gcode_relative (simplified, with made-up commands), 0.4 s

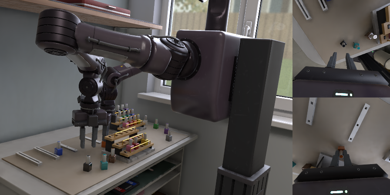R 508 59 52, 1 0 -100, 58 -81 0, 13. L 346 279 117, -1 0 -100, -35 -94 0, 29. Base. Camera -401 857 470, 64 -75 -18, -74 -66 9

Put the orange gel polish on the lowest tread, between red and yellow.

T1 G91 G1 X-1.3 Y-0.4 Z60.3 A0.0 B0.0 C0.0 S9.1
